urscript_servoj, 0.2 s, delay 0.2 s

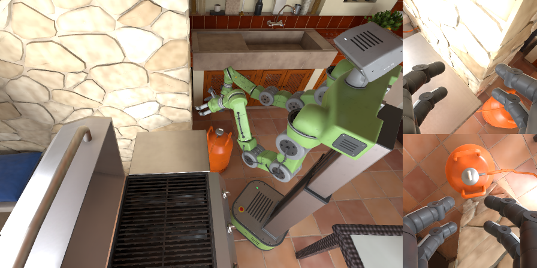R joints 2 40 22 38 136 125 34, 663 -215 909, 0 0 -100, -18 98 0, 35, tips 19 -26 147, 18 25 147, -18 26 147, -18 -25 146. L joints -9 -7 54 104 129 125 -125, 580 152 1155, 78 1 -62, 5 -100 5, 61, tips 18 38 146, 18 -38 146, -18 -38 147, -18 38 146. Torso joints 729. Camera 75 765 1860, 41 -49 -77, -75 -66 2
servoj([0.0287, 0.7005, 0.3884, 0.6704, 2.3699, 2.1887, 0.5959]) # right
rq_move(184) # right
set_thumb([0.019, -0.026, 0.147]) # right
set_index([0.018, 0.025, 0.147]) # right
set_middle([-0.018, 0.026, 0.147]) # right
set_ring([-0.018, -0.025, 0.146]) # right
servoj([-0.1560, -0.1236, 0.9504, 1.8207, 2.2478, 2.1779, -2.1901]) # left
rq_move(132) # left
set_thumb([0.018, 0.038, 0.146]) # left
set_index([0.018, -0.038, 0.146]) # left
set_middle([-0.018, -0.038, 0.147]) # left
set_ring([-0.018, 0.038, 0.146]) # left
set_torso([0.729])

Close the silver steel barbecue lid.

servoj([0.0285, 0.6998, 0.3894, 0.6709, 2.3689, 2.1897, 0.5955]) # right
rq_move(183) # right
set_thumb([0.018, -0.025, 0.147]) # right
set_index([0.018, 0.025, 0.146]) # right
set_middle([-0.018, 0.025, 0.146]) # right
servoj([0.0142, -0.0719, 1.2011, 1.6707, 2.0552, 2.4746, -2.2471]) # left
set_index([0.018, -0.039, 0.147]) # left
set_middle([-0.018, -0.039, 0.147]) # left
